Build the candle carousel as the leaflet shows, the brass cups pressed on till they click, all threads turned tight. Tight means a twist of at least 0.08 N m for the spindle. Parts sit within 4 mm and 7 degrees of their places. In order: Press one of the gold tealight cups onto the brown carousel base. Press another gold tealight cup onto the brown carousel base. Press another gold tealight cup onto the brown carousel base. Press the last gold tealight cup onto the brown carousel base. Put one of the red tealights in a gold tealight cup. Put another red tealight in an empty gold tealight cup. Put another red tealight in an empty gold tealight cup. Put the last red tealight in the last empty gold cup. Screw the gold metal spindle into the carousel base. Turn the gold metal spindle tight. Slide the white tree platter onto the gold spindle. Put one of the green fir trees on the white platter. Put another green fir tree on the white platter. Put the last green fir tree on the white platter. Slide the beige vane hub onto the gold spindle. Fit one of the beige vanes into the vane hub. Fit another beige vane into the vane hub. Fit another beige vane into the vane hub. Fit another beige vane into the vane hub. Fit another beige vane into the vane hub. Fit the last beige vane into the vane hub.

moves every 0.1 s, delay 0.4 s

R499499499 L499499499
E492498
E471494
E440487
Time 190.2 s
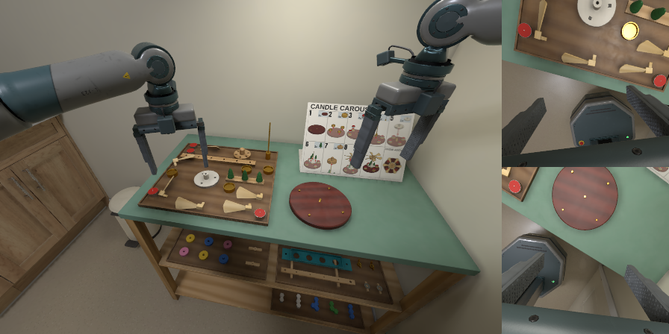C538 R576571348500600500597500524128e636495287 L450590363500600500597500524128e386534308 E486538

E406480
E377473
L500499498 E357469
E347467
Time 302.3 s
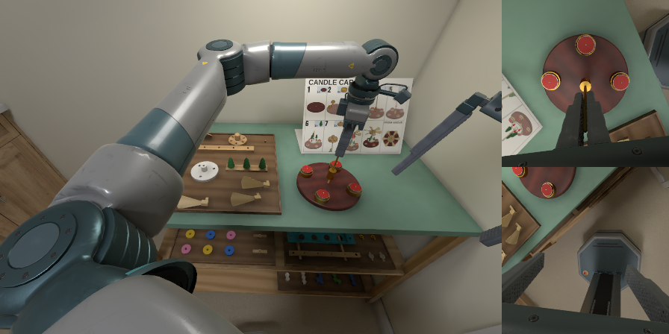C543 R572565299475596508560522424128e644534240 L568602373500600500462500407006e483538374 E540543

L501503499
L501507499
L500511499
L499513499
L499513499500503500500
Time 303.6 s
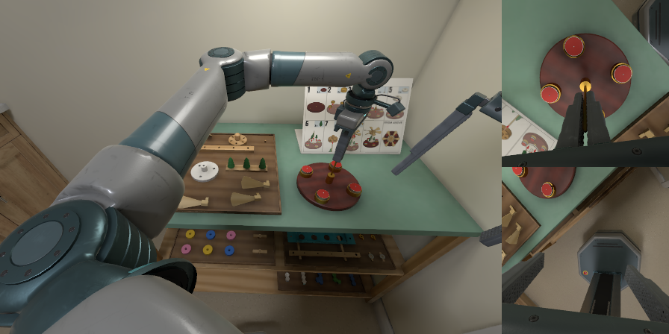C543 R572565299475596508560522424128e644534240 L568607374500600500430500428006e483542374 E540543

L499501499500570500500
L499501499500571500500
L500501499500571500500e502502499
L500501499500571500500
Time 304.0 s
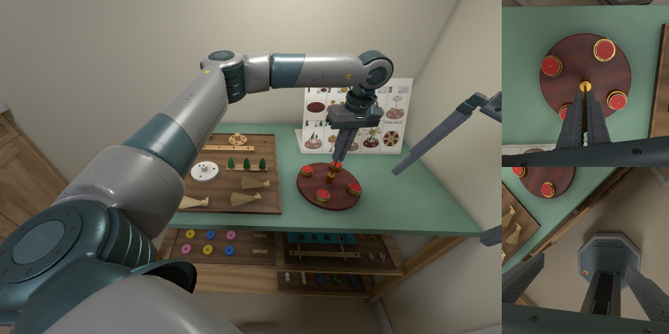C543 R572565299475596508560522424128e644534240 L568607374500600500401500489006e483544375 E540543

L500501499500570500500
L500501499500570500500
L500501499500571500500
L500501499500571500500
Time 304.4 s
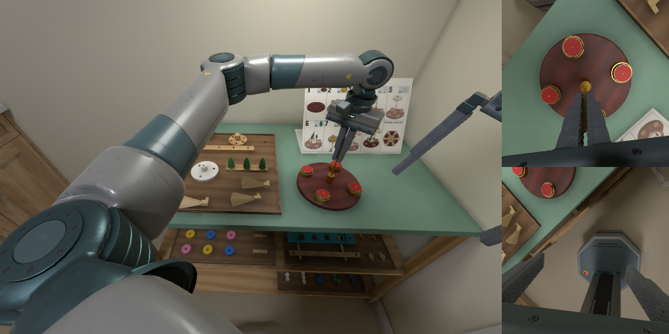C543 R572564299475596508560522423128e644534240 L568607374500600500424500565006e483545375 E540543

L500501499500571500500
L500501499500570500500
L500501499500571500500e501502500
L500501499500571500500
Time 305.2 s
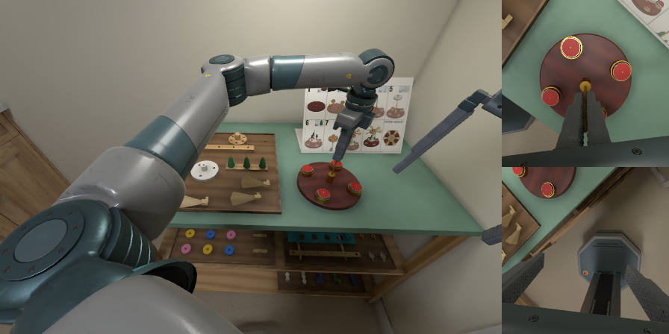C543 R572564299475596508560522424128e644534240 L568607374500600500576500565006e484546375 E540543

L500501498500570500500
L499501498500571500500
L499501498500571500500
L499501499500569500500
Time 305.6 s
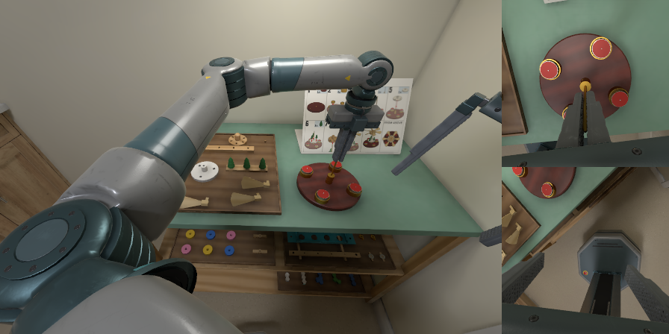C543 R572565299475596508560522424128e644534240 L568607374500600500600500490006e484547375 E540543

L499501499500561500500
L499501499500550500500
L499501499500533500500
hold
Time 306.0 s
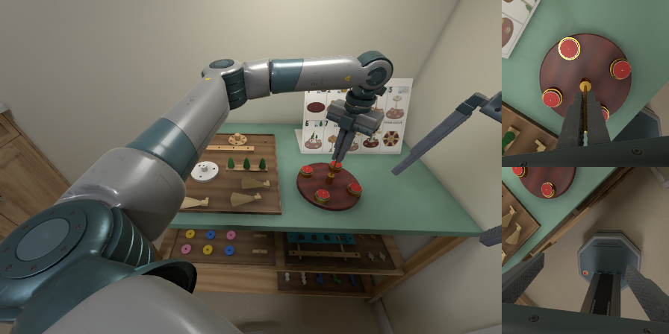C543 R572565299475596508560522423128e644534240 L568607374500600500569500428006e483548375 E540543

hold
hold
hold
L499502499500500500513
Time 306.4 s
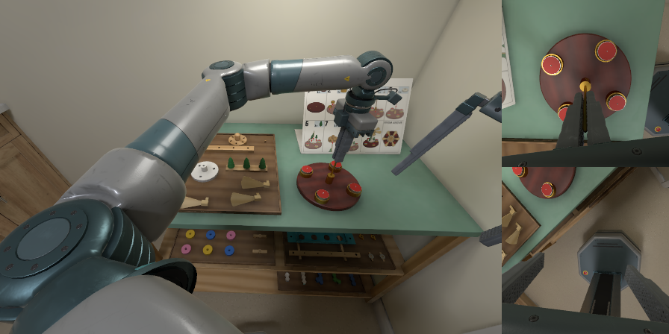C543 R572565299475596508560522424128e644534240 L568607374500600500512500401006e483549375 E540543

hold
hold
hold
L499498498500497500500e503496499
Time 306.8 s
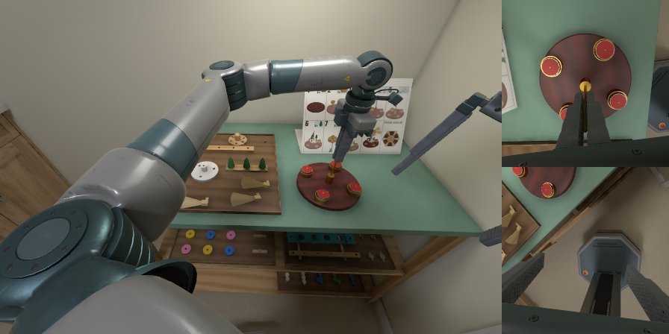C543 R572565299475596508560522424128e644534240 L568607374500600500509500400006e483549375 E540543

L499498498500484500500
L500498499500468500500
L500498500500450500500
L499499500500439500500
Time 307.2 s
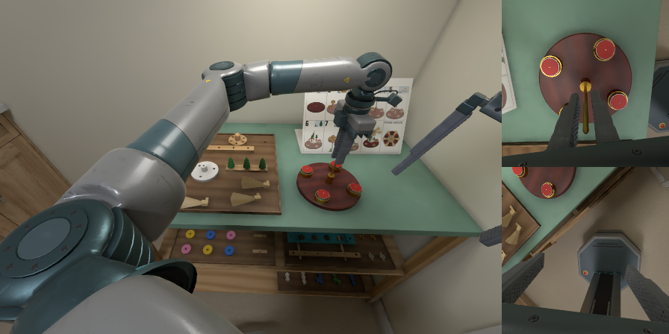C543 R572565299475596508560522423128e644534240 L568608374500600500509500400019e483549375 E540543

L499499499500432500500
L499499499500430500500
L499499499500429500500
L500499499500429500500
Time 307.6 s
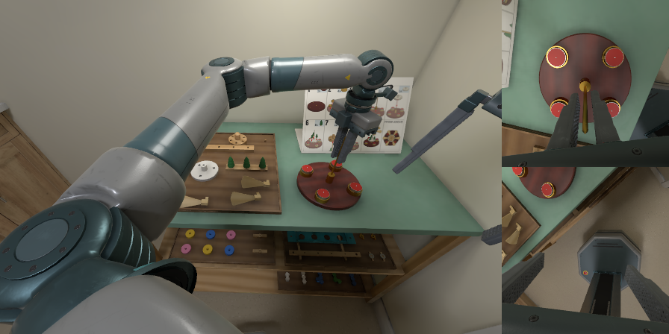C543 R572564299475596508560522424128e643534240 L568607374500600500546500411019e483547375 E540543

L500499499500429500500
L500499499500430500500
L499499499500430500500e500498500
L499499499500430500500
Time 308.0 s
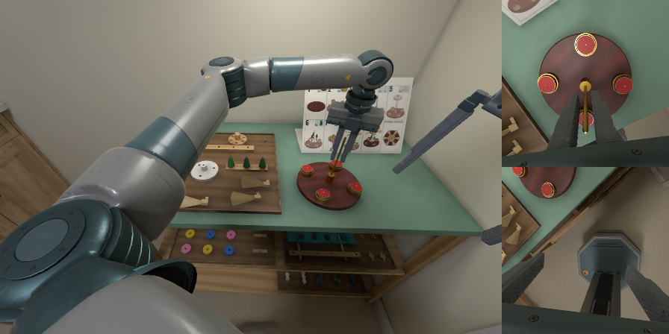C543 R572564299475596508560522424128e643534240 L568607374500600500596500472019e483547375 E540543

L499499499500429500500
L499500499500429500500
L500499499500429499500
L500498499501429499500e502495499
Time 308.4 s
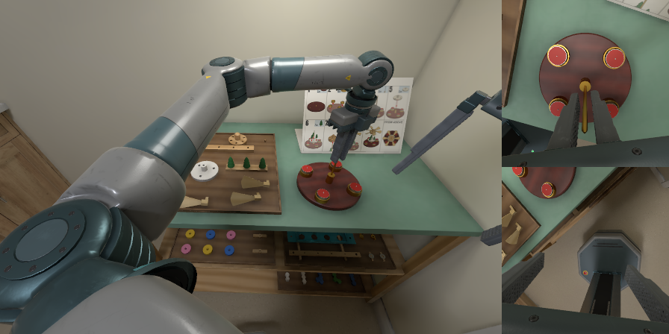C543 R572564299475596508560522424128e644534240 L568607374500600500591500542019e484547375 E540543

L500498499501429500500
L499498499500429500500
L499498499500430500500
L499499499500430500500
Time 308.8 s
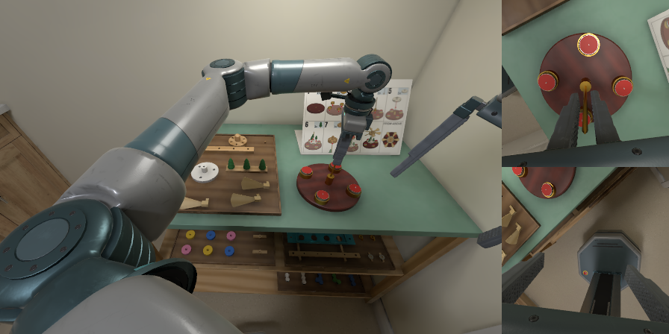C543 R572566299475596508560522423128e644535240 L568609374500600500521500598019e483548375 E540543

L499499499500430500500
L499499499500429500500
L499499499500429500500
L499499499500429500500
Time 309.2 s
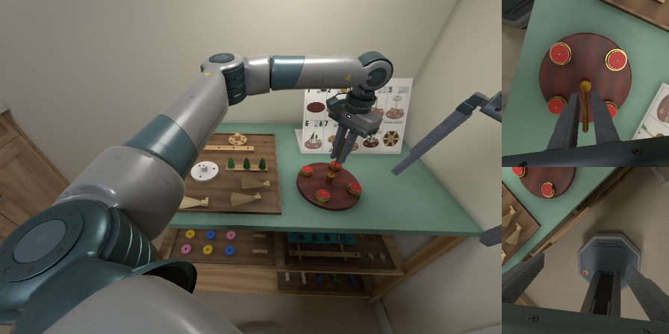C543 R572565299475596508560522423128e644534240 L568608374500600500443500582019e483545375 E540543

L500499499500429500500e502496499
L500499499500429500500
L500499499500429500500
L499499499500431500500
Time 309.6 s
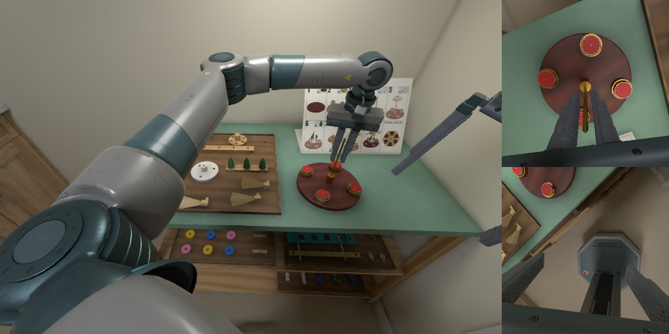C543 R572565299475596508560522424128e644534240 L568608374500600500401500515019e483544375 E540543

L499498499500439500500
L499498499500450500481
L499499499500468500500
L499499499500483500500
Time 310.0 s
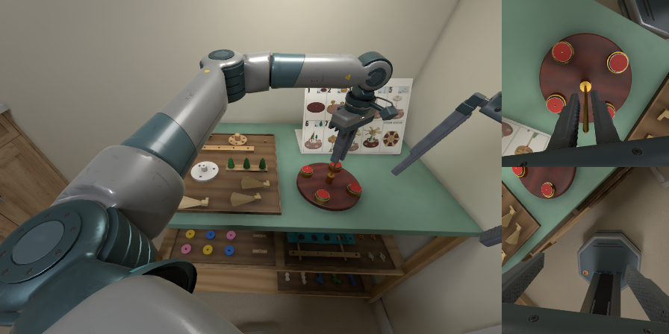C543 R572565299475596508560522424128e644534240 L568608374500600500422500438019e483543374 E540543

hold
L500499499500501500500
L500499499500516500500
L500499499500533500500
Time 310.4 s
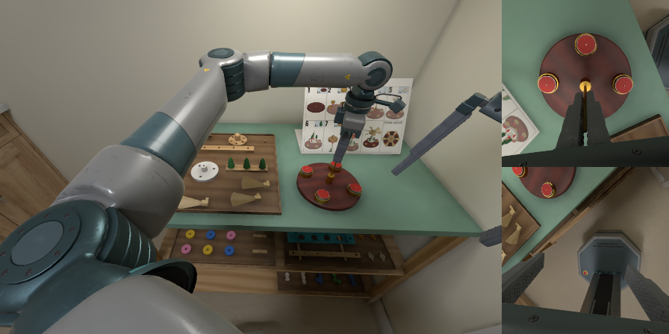C543 R572565299475596508560522424128e644534240 L568608374500600500465500406005e483542374 E540543

L499499499500550500500
L499499499500561500500
L499499499500567500500
L499500499500570500500e504501499
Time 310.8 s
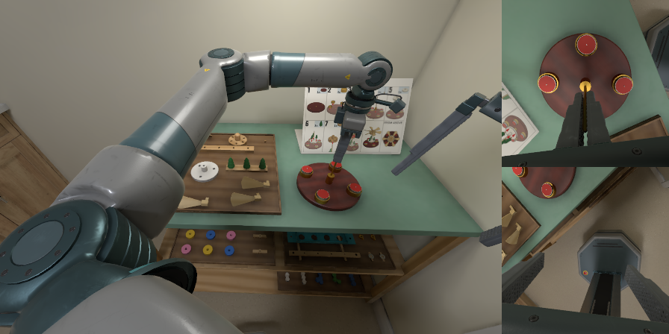C543 R572565299475596508560522424128e644534240 L568608374500600500459500409005e483542374 E540543

L499500499500571500500
L499500499501571500500
L500500499501571500500
L500500499500571500500
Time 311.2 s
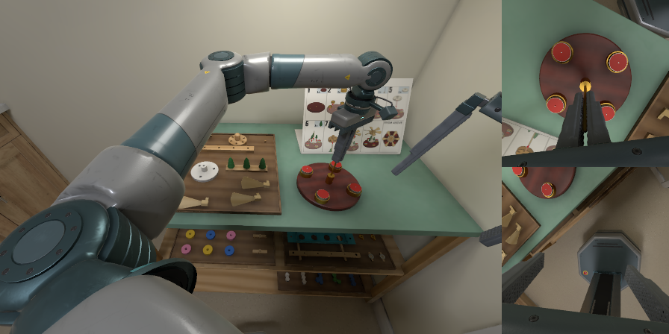C543 R572565299475596508560522423128e644534240 L568608374500600500410500456006e483544374 E540543

L500500499500571500500
L499500499500571500500
L499500499500570500500
L499500499500570500500
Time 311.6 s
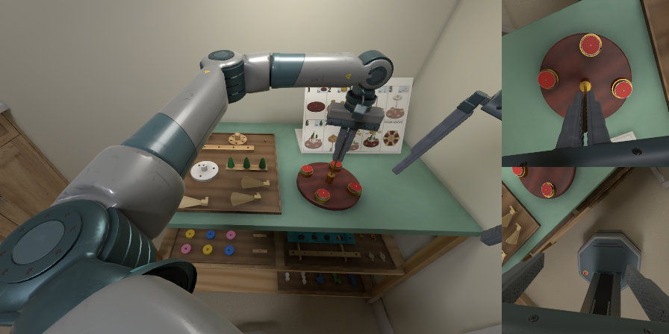C543 R572564299475596508560522423128e644534240 L568607374500600500407500536006e483543374 E540543

L499500499500570500500
L500500499500571500500
L500500499500571500500e501503500
L500500499500571500500
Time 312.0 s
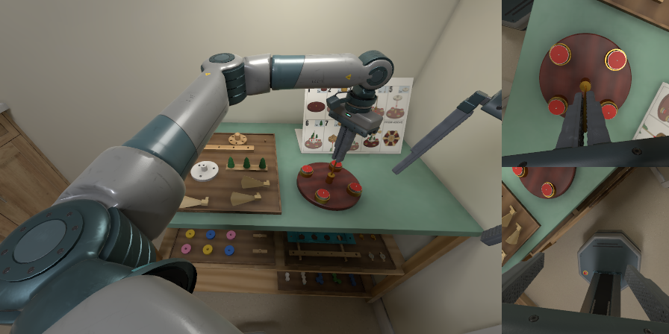C543 R572564299475596508560522424128e644534240 L568607374500600500462500593006e483545375 E540543

L500500499500571499500
L500500499500571500500
L500500499500571500500
L500501499500571500500
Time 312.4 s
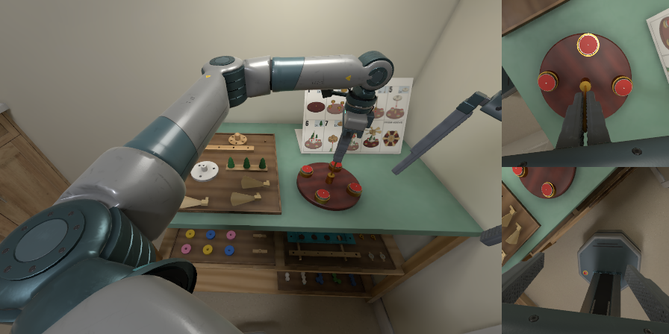C543 R572565299475596508560522424128e644535240 L568608374499600500542500591006e484547375 E540543

L499501499500571500500
L499501499500571500500
L499501499500570500500
L499501499500570500500
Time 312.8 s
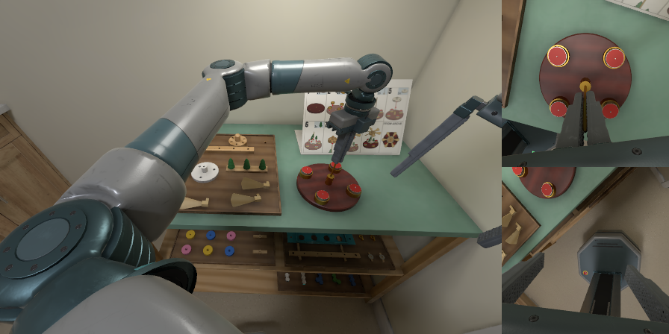C543 R572566299475596508560522424128e644535240 L568609374500600500595500531006e484548375 E540543

L499501499500570500500
L500501499500569500500
L500501499500562500500
L500501499500551500500
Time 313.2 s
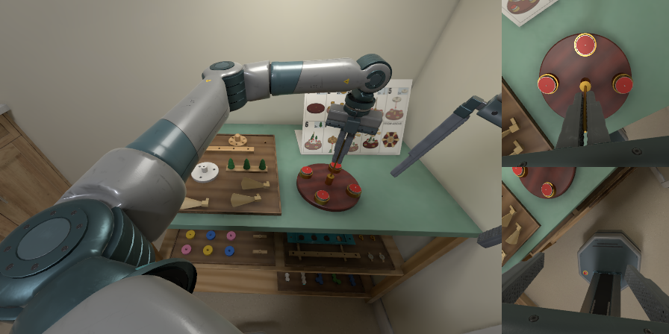C543 R572566299475596508560522424128e644535240 L568609374500600500588500452006e483549375 E540543

L499501499500533500500
hold
hold
hold
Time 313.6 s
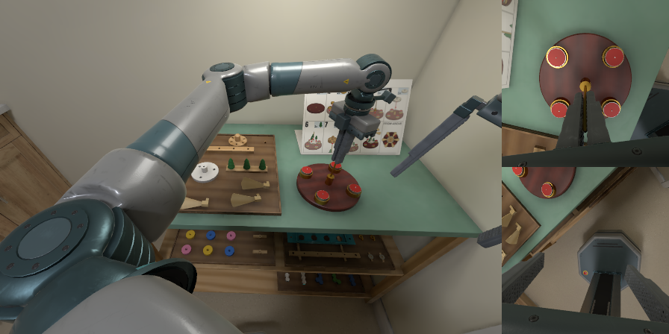C543 R572566299475596508560522424128e644535240 L568609374500600500530500405006e484550375 E540543

hold
L500501499500500500513
hold
hold
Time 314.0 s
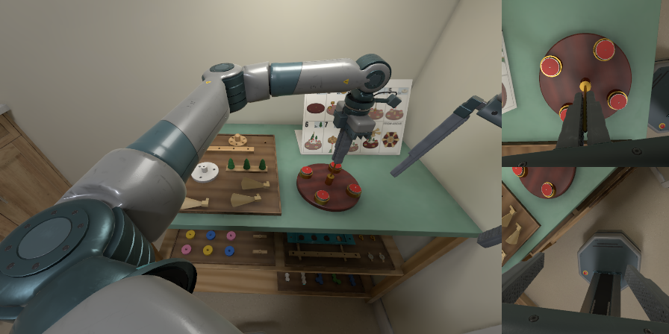C543 R572566299475596508560522424128e644535240 L568609374500600500509500400006e483550375 E540543

L499498499
L499498499500497500500
L499498499500484500500
L499499499500467500500
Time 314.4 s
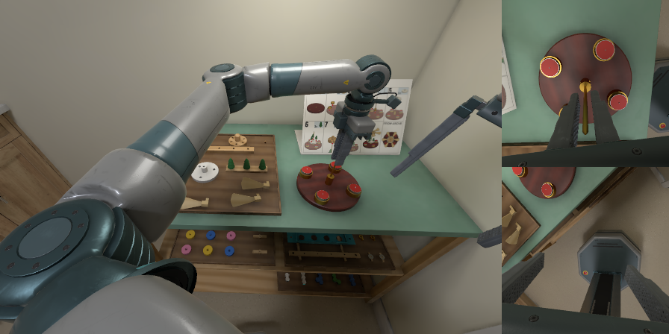C543 R572566299475596508560522423128e644535240 L568610374500600500509500400019e483550375 E540543

L499499499500450500500
L499499499500439500500
L499499499500433500500
L500499499500430500500
L500499499500429500500
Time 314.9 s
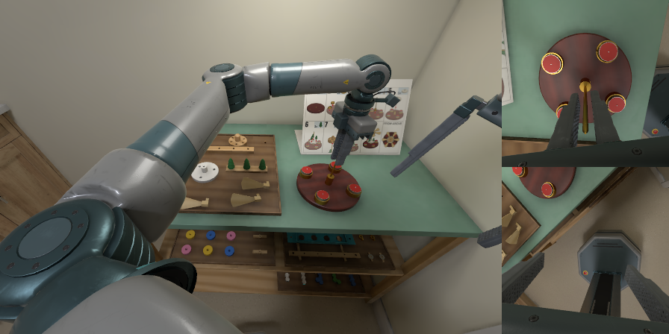C543 R572566299475596508560522424128e644535240 L568609374500600500524500403019e483550375 E540543

L500499499500429500500
L499499499500429500500
L499499499500429500500e502498499
L499499499500429500500
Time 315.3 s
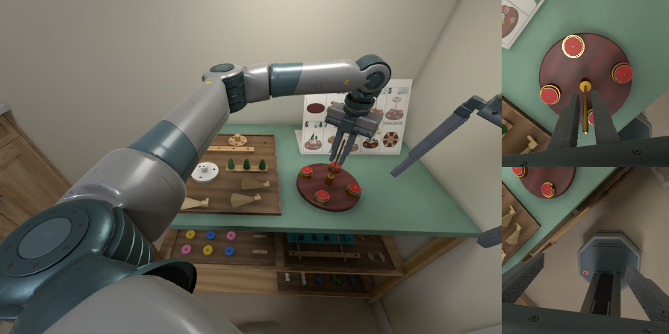C543 R572566299475596508560522424128e644535240 L568609374500600500583500444019e483550375 E540543

L499498499500429499500
L500498499500429499500
L499498499500429500500
L499499499500430500500
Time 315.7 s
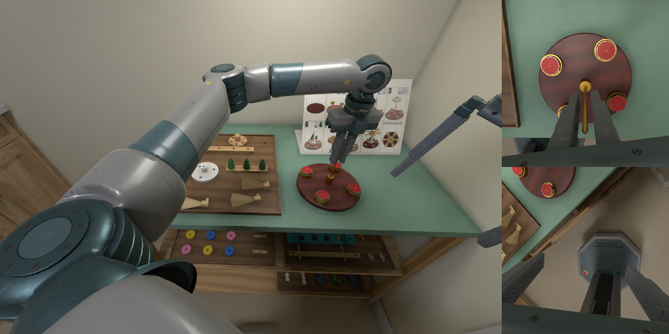C543 R572565299475596508560522423128e644535240 L568609373500600500597500523019e484550375 E540543

L499499499500430500500
L500499499500429500500
L500499499500429500500
L500499499500429500500
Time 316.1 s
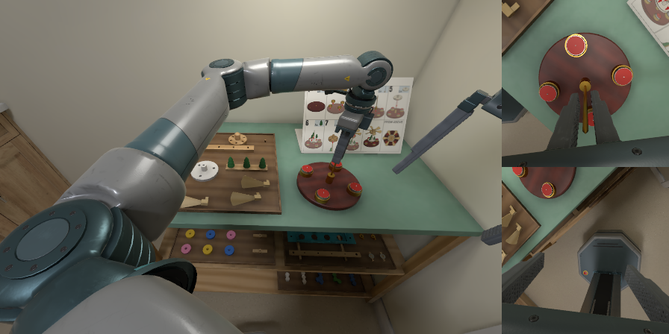C543 R572564299475596508560522424128e644534240 L568608374500600500550500587019e483548375 E540543

L499499499500429500500
L499499499500429500500
L499499499500429500500
L499499499501430500500
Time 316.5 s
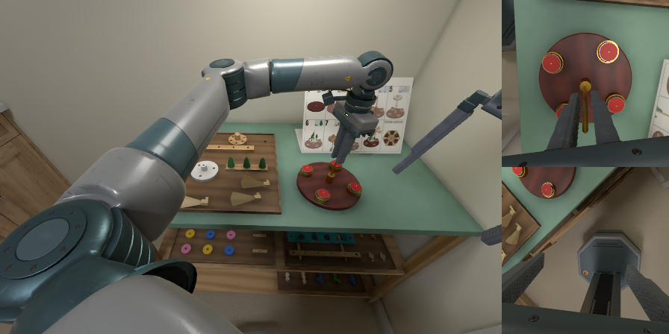C543 R572564299475596508560522424128e644534240 L568608374500600500470500596019e484548375 E540543

L499498499501430500500
L499498499500429500500e501497500
L500499499500429500500
L500499499500429500500
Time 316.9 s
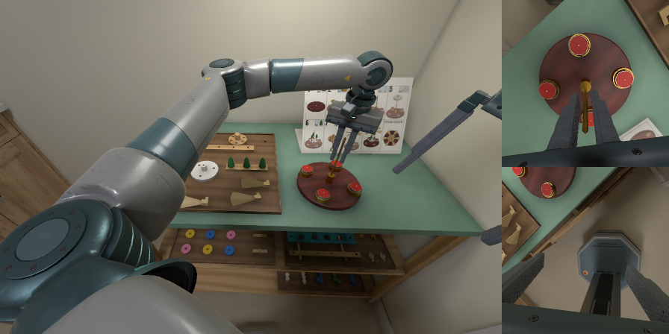C543 R572564299475596508560522424128e644534240 L568608373500600499410500543019e483548375 E540543

L499500499500431500500
L499499499500438500500
L499499499500449500481
L500499499500467500500
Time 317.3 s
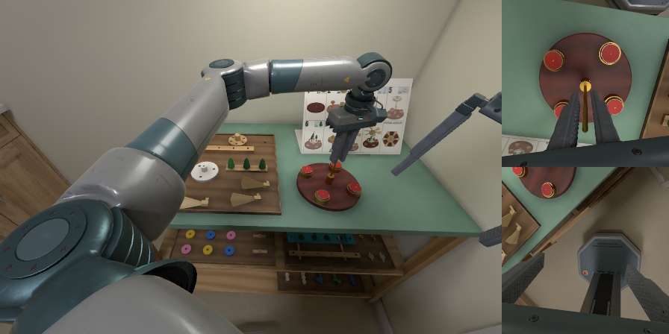C543 R572565299475596508560522424128e644535240 L568609374500600500407500464019e483548375 E540543

hold
hold
L500499499500502500500
L500499499500516500500
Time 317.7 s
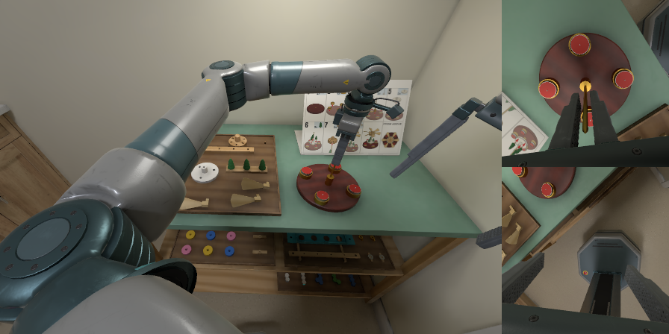C543 R572566299475596508560522423128e644535240 L568610374500600500455500411006e483549375 E540543

L499499499500533500500
L499499499500550500500
L499499499500561500500
L499499499500567500500
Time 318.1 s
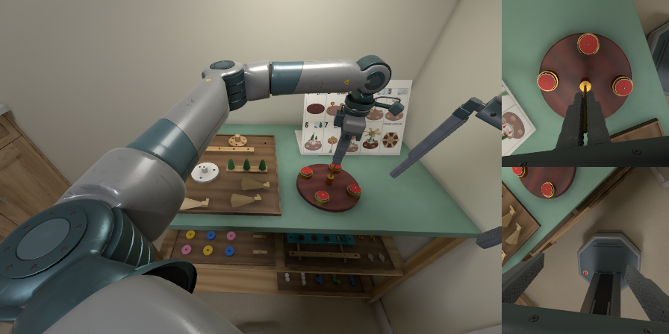C543 R572566299475596508560522424128e644535240 L568610374500600500468500405006e484549375 E540543

L499499499500570500500e503499499
L500499499500571500500
L500499499500571500500
L500499499500571500500
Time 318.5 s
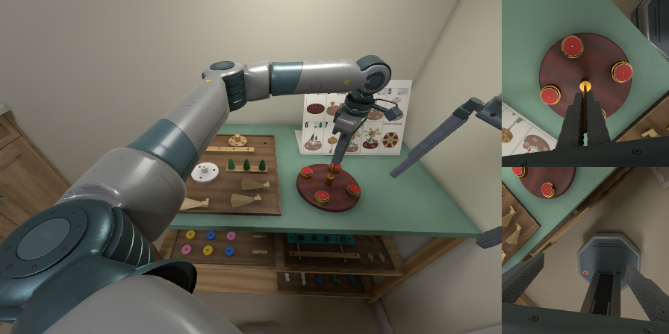C543 R572566299475596508560522424128e644535240 L568610374500600500428500431006e483549375 E540543

L499499499500571500500
L499500499500571500500
L499500499500571500500
L499500499500570500500
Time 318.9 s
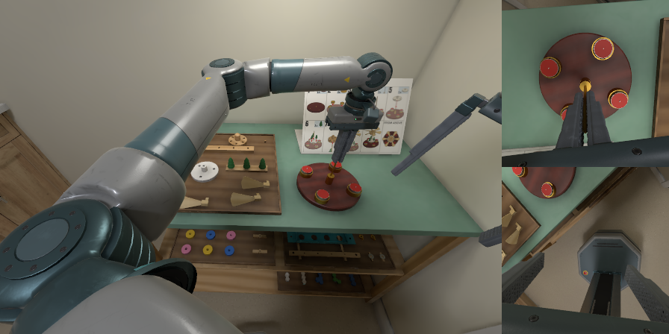C543 R572565299475596508560522423128e644534240 L568608374500600500400500505006e483548375 E540543

L499500499500570500500
L499500499500571500500
L499500499500571500500e502500500
L500500499500571500500
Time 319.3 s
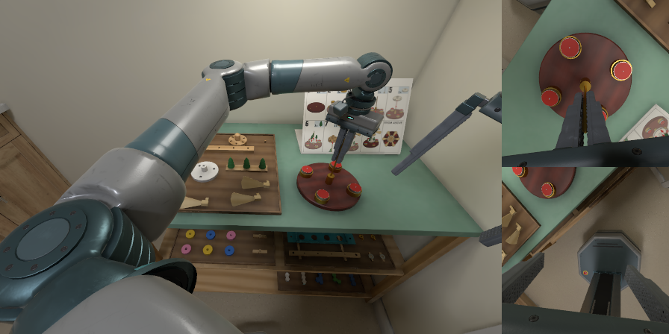C543 R572565299475596508560522424128e644534240 L568608374500600500436500577006e483548375 E540543

L500500499500571500500
L500500499500571500500
L499500499500571500500
L499500499500571500500
